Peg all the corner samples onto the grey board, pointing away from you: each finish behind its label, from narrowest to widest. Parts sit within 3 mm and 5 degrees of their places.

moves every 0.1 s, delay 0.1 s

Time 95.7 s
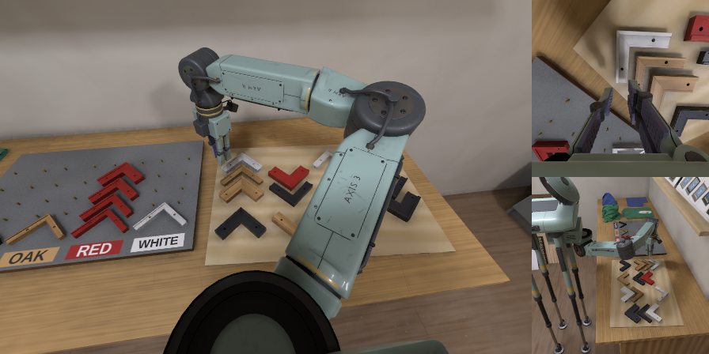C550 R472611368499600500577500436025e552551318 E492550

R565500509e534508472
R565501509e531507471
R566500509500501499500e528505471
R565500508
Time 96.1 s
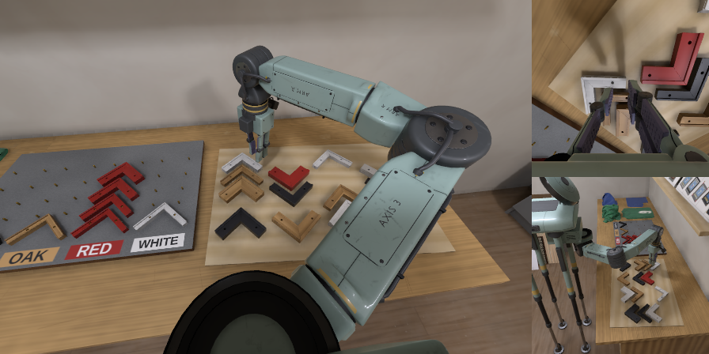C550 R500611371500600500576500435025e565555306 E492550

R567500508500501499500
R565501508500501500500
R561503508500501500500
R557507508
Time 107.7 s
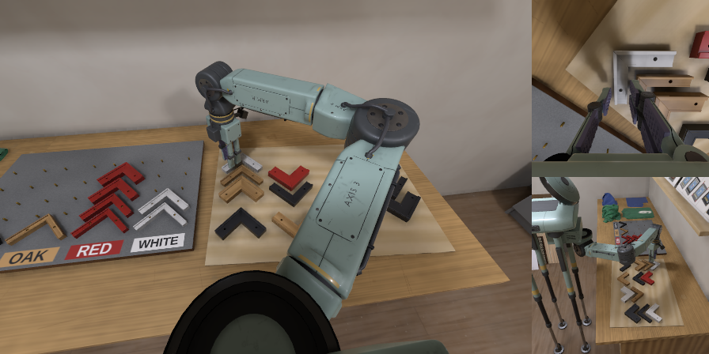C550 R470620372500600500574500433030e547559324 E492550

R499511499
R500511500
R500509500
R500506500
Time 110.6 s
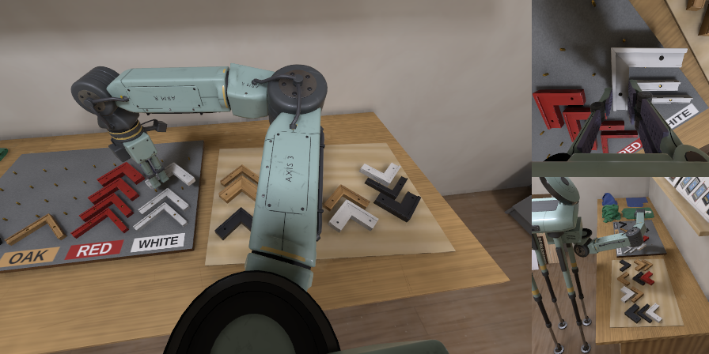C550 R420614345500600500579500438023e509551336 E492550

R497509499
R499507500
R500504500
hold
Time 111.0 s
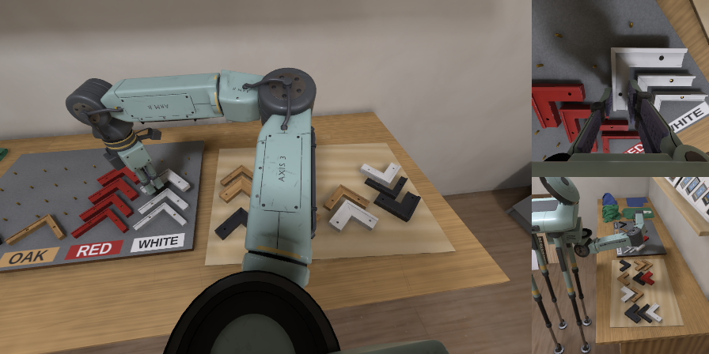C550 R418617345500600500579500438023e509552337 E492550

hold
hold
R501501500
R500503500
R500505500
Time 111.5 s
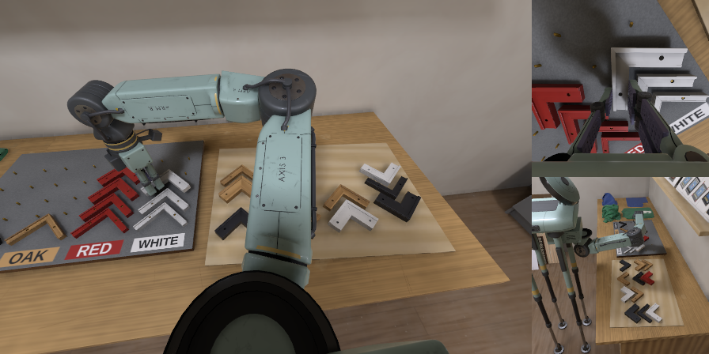C550 R419618345500600500579500438023e509553337 E492550

R499505499
R500505499
R500505500
R500505501
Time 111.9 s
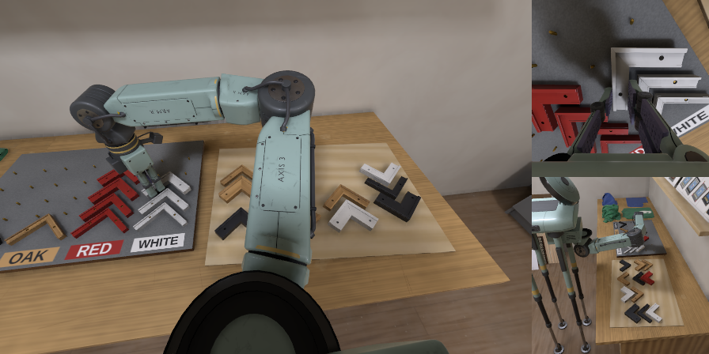C550 R418620345500600500579500438023e509554337 E492550

R500505500
R500504500
R500504500
hold
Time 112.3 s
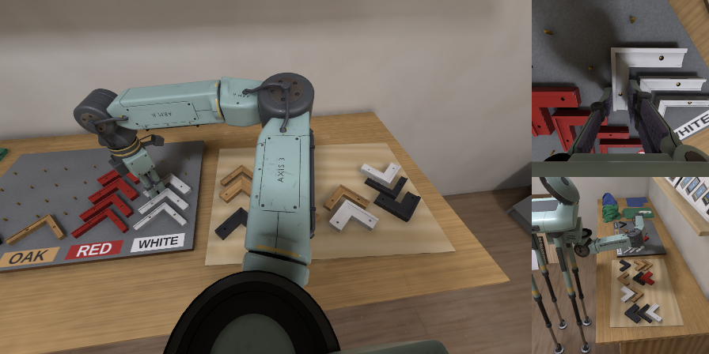C550 R418622345500600500579500438023e508554337 E492550

hold
R500500500
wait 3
R500500500500500500510
R500500500500500500504
hold
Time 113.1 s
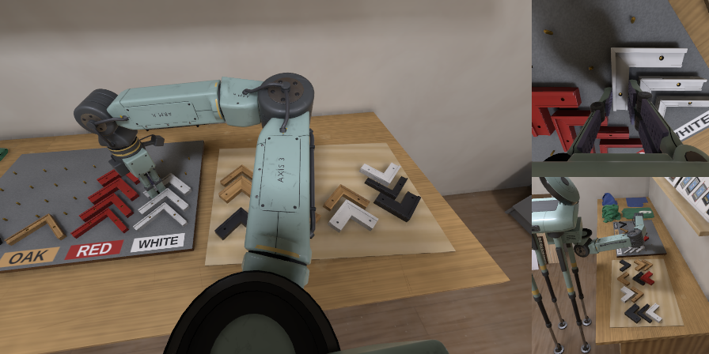C550 R418622345500600500579500438028e509554337 E492550

hold
R500499500
R500497500
R500493500
R500488500
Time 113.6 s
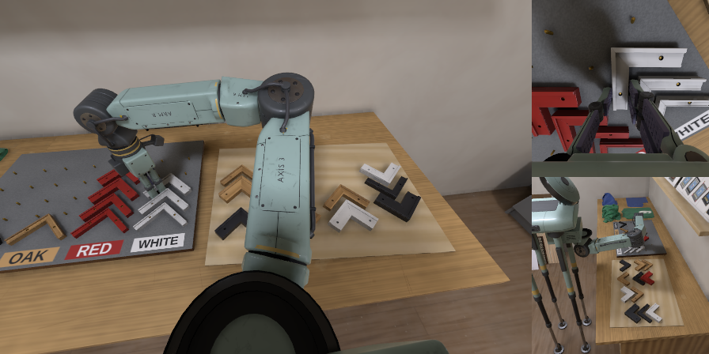C550 R418621345500600500579500438027e509554337 E492550

R501483500500499500508
R504482500500498500500
R510484501500495500500
R522487503500490500500
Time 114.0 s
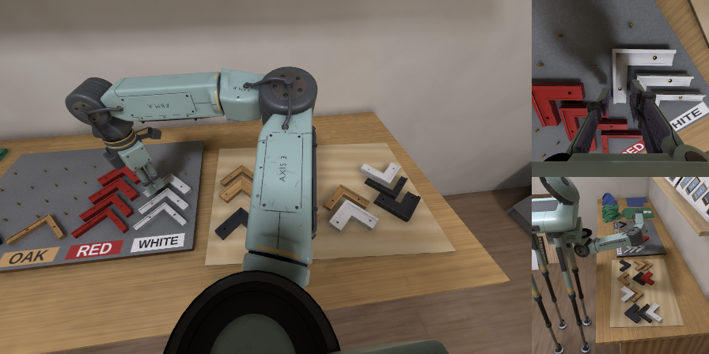C550 R420614345500600500580500440035e511551336 E492550

R536492505500483500500
R549496506500476500500
R559499507499472499500
R564500508499470499500e557514481
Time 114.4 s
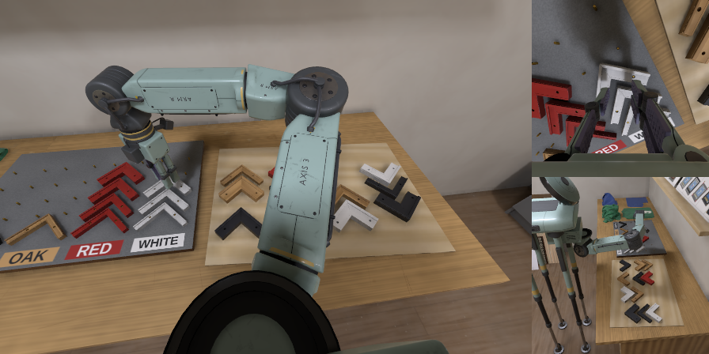C550 R436611347499600501593501464035e529552331 E492550

R566500508500468500500e558517477
R568501508500467500500e556518472
R569500508500467499500e552516468
R569501508500467499500e548517465
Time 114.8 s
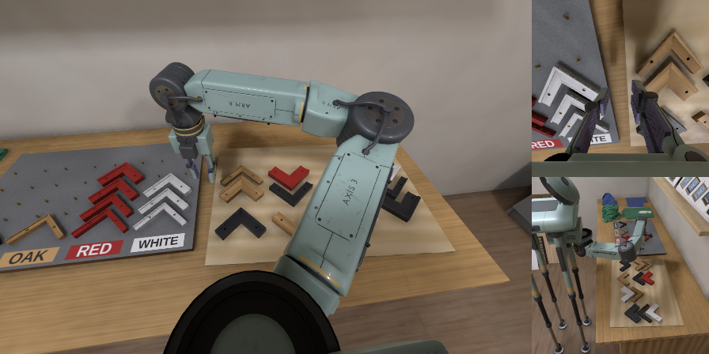C550 R464611350499600500600501509035e553559320 E492550

R567500508500467499500e543517464
R567500508500467499500e539512461
R569500509500467499500e535500457
R568500508500467499500e530500458
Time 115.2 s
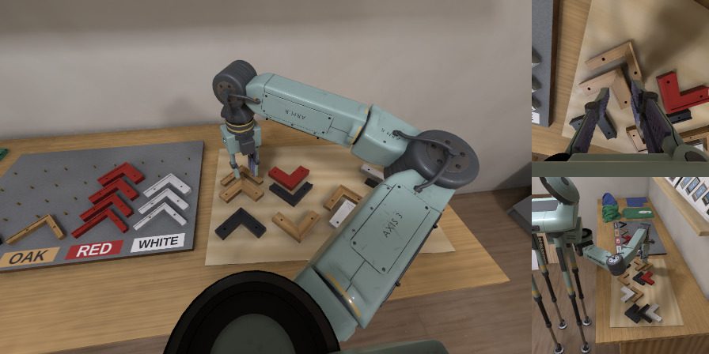C550 R492611353499600500585500553035e570564303 E492550

R566500508500467499500e525504461
R567501508500467500500e521498461
R567500508500467500500e517497464
R568499508500467499500
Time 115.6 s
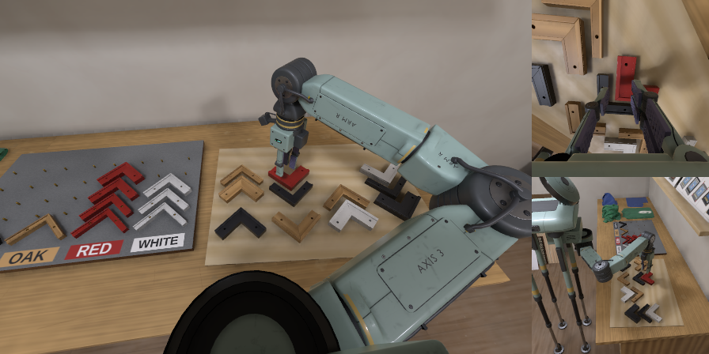C550 R520611357499600500551500586035e579564286 E492550

R567501508500467499500e510501474
R568501509500466499500e508494475
R568500508501466499500e506496480
R568499509501466499500
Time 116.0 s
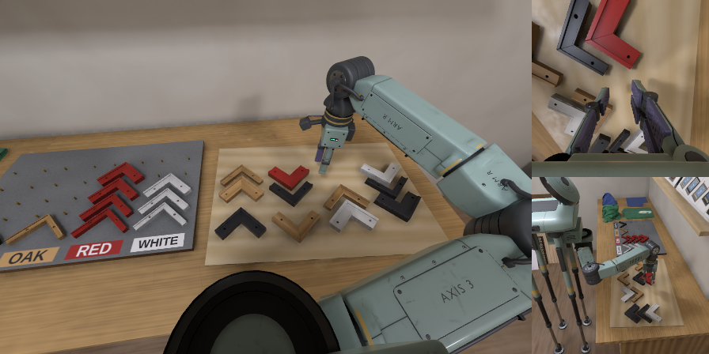C550 R549611360499600500506500600035e583564276 E492550

R567500509500467499500
R567500509500468499500
R566501508501468499500
R564504508501468499500
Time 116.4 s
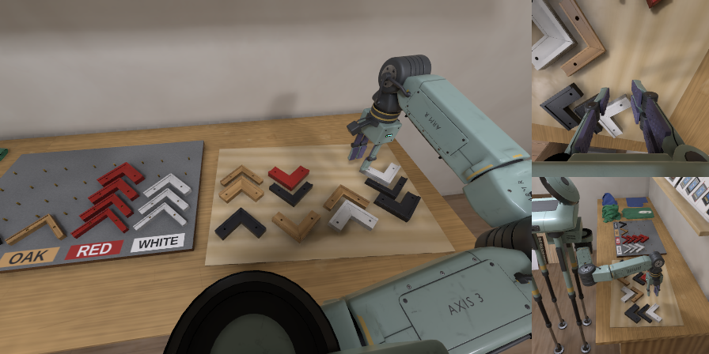C550 R577611363499600500461500592035e584566274 E492550

R557507508500471499500
R545510507500477499500
R531512505501484499500
R517512504501490499500
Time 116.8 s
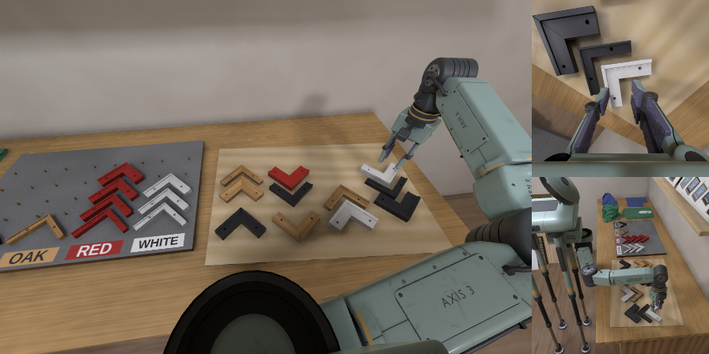C550 R599614365499600500430500572035e583568278 E492550

R507512503500495499500
R502510502
R500507501
R499503500
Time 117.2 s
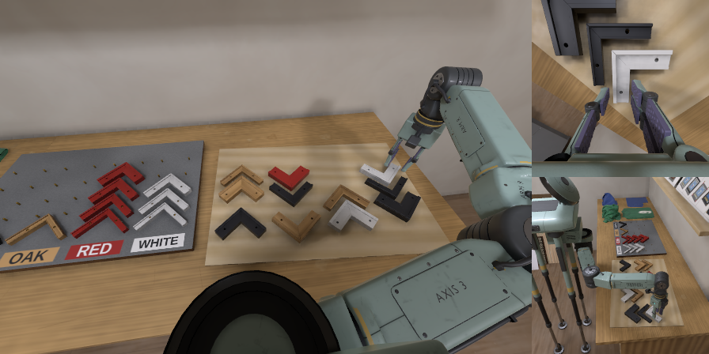C550 R602619366500600500426500567035e583570279 E492550

R499501500
hold
hold
R499502501
R499505501
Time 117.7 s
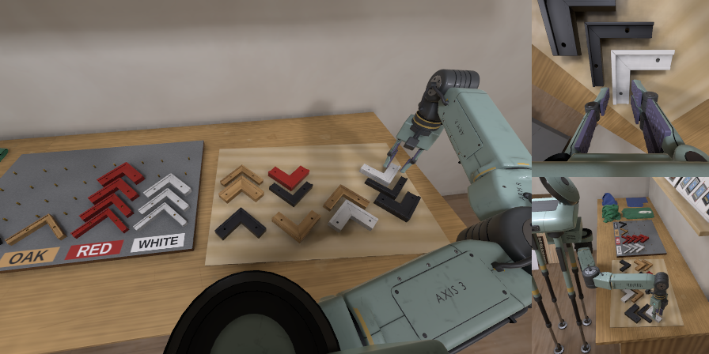C550 R602619366500600500426500567035e583570279 E492550

R499509500
R500511500
R500510500
R500509500
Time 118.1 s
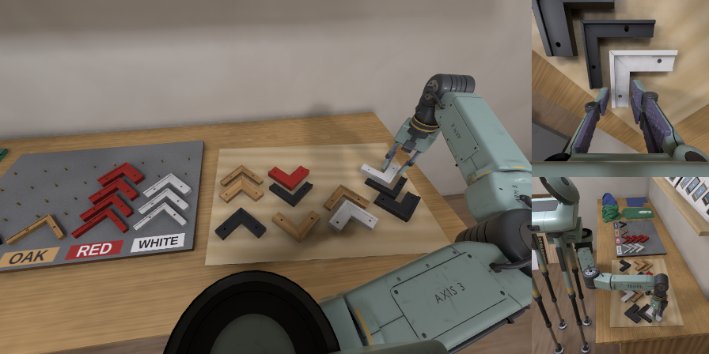C550 R602623366500600500426500567035e583572279 E492550

R500506500
R501503500501500500486
hold
R500500500500500500500
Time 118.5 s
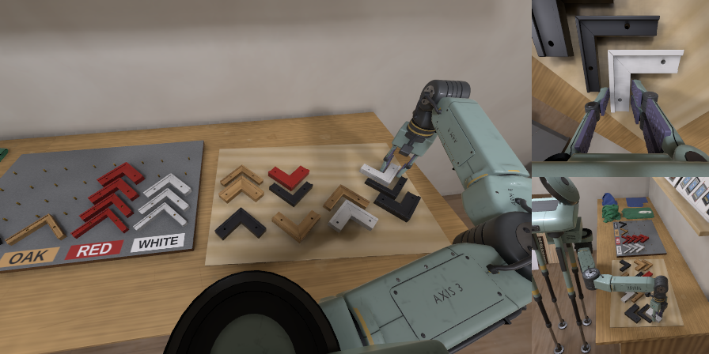C550 R602625366500600500426499567032e583573278 E492550

hold
hold
hold
R500499500
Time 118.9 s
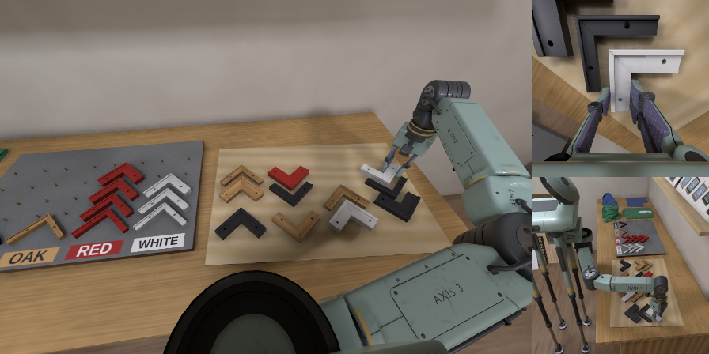C550 R602625367500600500426500567029e583573278 E492550

R500495500
R500490500
R500483500
R500478500
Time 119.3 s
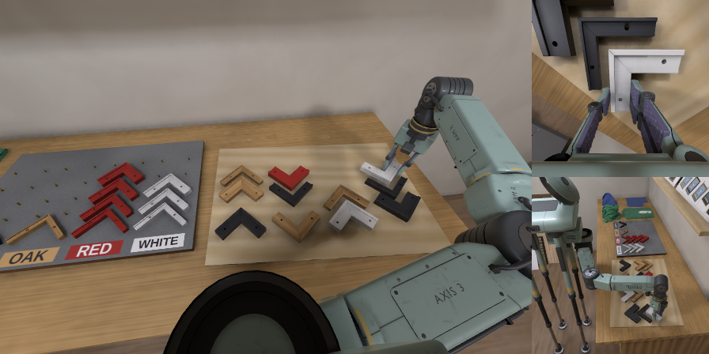C550 R602621367500600500426500567029e583571279 E492550

R497475500500501500500
R492475500500503500500
R481481499500509500500
R469486499500515500500
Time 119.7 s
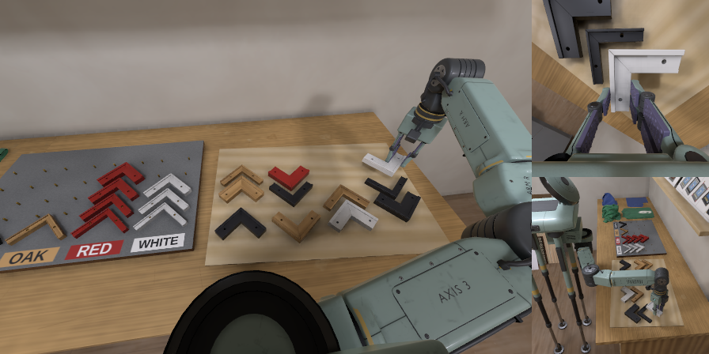C550 R598612366500600500430500571029e582566278 E492550

R455493498500522500500
R443497498499527501500
R435500498499531501500
R434500499500532501500e498499506
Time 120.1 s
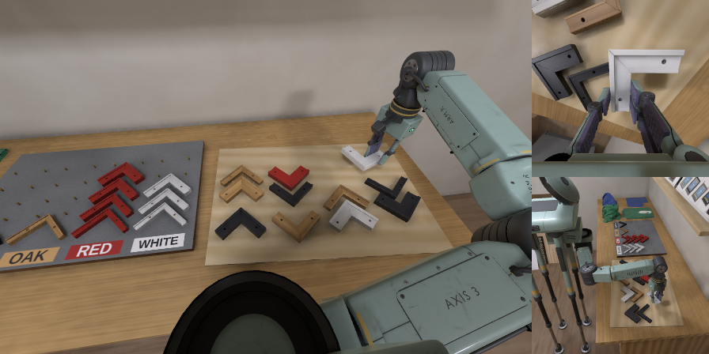C550 R576610366501600500460500592029e583564277 E492550

R432500498500532501500e497499509
R431500498500532501500
R431500498500533501500
R431500498500533501500
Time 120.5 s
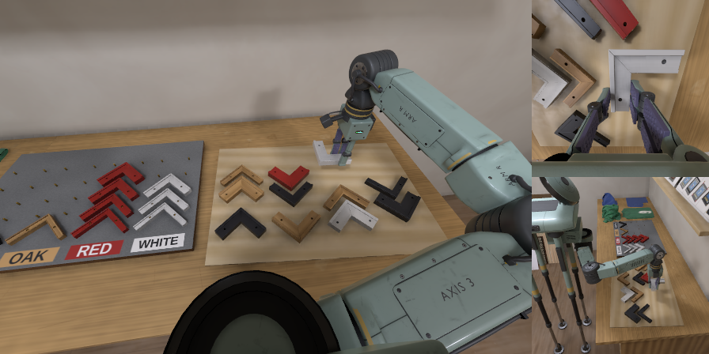C550 R547610365501600500506499600029e581562282 E492550

R433500499500533501500
R430500498500534501500
R430500498500534501500
R432500498500533501500
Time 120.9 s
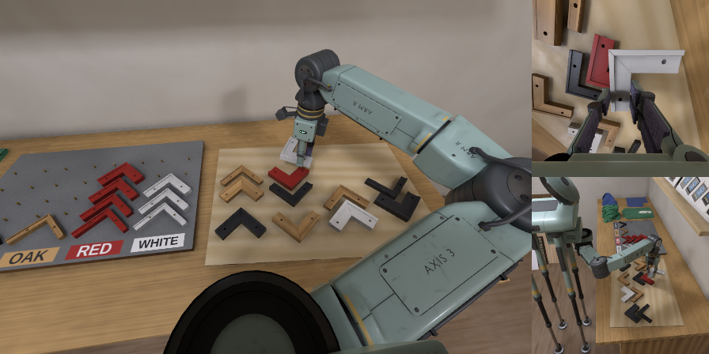C550 R519610364501600500551499586029e574557293 E492550

R433500499500533501500
R432500498500533501500
R433499498500532501500
R433499498500533501500
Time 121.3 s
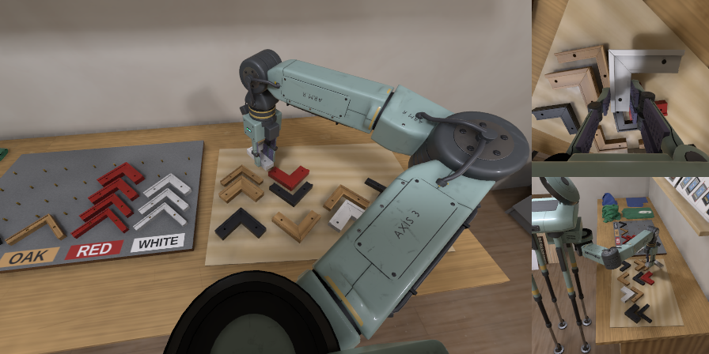C550 R491610363501600500584499554029e562550308 E492550

R432499498500533501500
R432500499501533500500e459502536
R433500498501533500500e455506536
R431501498500534501500
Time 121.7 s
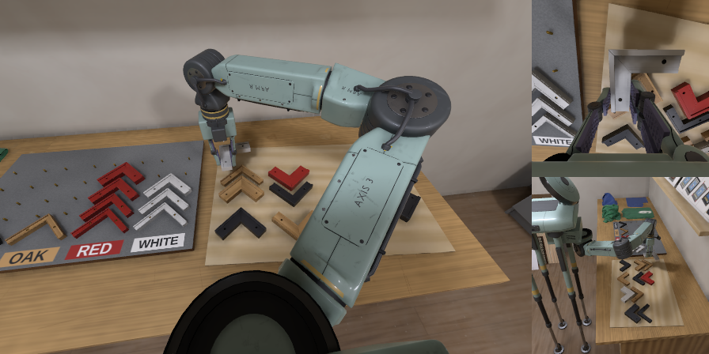C550 R463610362501600500600499510029e544549323 E492550

R431499498500533501500e446497527
R433500498501533500500e445506526
R436502498501532500500e445507522
R439505498500530500500
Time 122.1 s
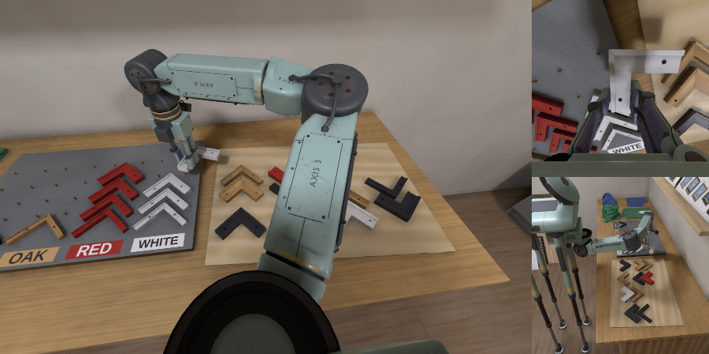C550 R434610361501600499593499463029e520549333 E492550

R451508499501524501500
R464510499501518501500
R479511500501511501500
R489511501500506501500
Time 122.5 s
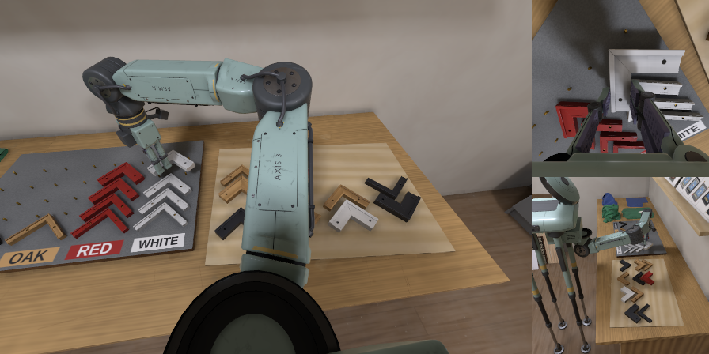C550 R418614361501600500580499440029e505550337 E492550

R497509501
R500507500
R501504500
R500502500
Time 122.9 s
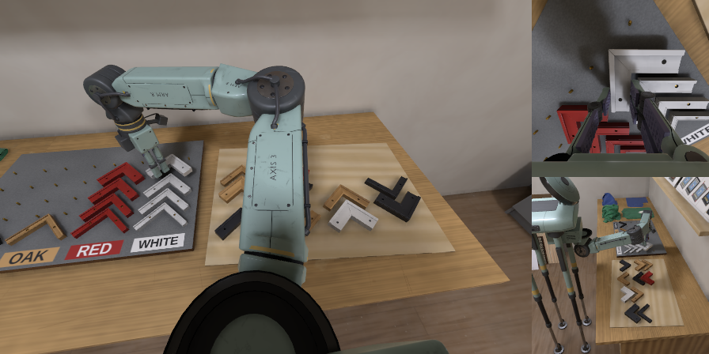C550 R417617361500600500579500438029e505552337 E492550

hold
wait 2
R501501500
R500503500
R500504500
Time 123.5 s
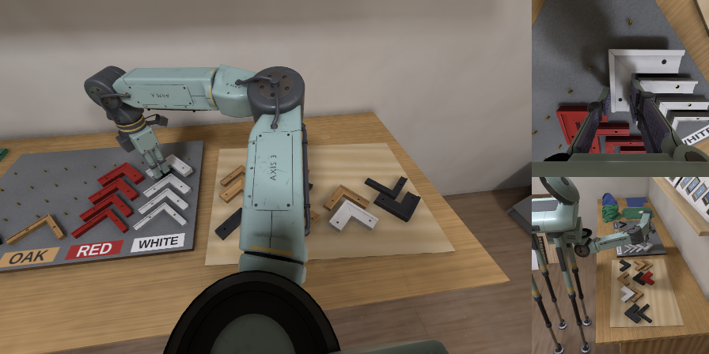C550 R417618361500600500579500438029e505552337 E492550

R500505500
R500505500
R500505500
R500505500
